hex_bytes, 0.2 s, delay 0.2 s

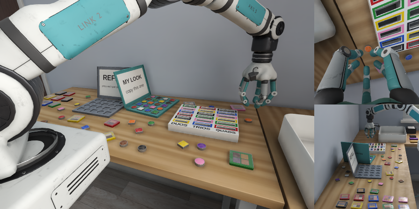R 356 246 579, 1 100 0, 9 0 100, 39, tips 0 -28 146, 26 -9 147, 16 22 147, -16 22 147, -26 -9 147. Base. Camera 333, -2 38 92, 100 4 0

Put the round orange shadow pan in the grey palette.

8088098C0800800800C0E800800800800800800800800800800800800800800800800800800
